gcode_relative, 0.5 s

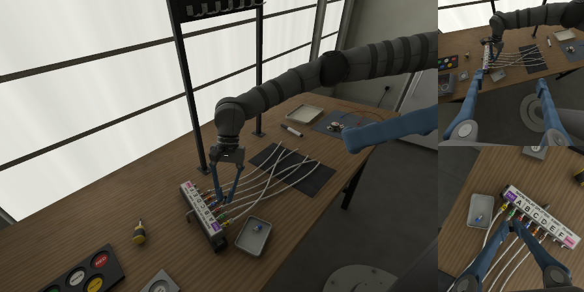R 689 21 88, 5 41 -91, 100 0 6, 10. L 404 139 413, 47 -54 -70, -82 -55 -13, 124. Camera 562 420 584, 24 -77 -59, -97 -22 -11

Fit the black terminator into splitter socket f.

T1 G91 G1 X46.2 Y-37.2 Z2.7 A0.4 B-1.0 C-20.7 S0.0
